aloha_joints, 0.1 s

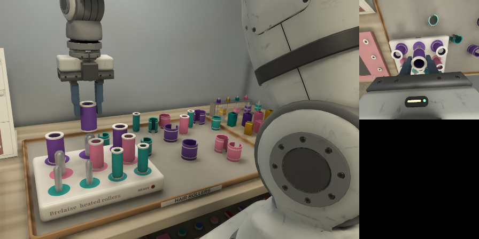R joints -4 24 108 0 47 15, 559 33 164, 1 0 -100, -19 -98 0, 37. Torso joints 512. Camera -19 276 376, 69 -63 -35, -66 -75 7
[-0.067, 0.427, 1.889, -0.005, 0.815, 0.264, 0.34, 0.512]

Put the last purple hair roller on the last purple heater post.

[-0.068, 0.433, 1.897, -0.006, 0.802, 0.265, 0.28, 0.512]
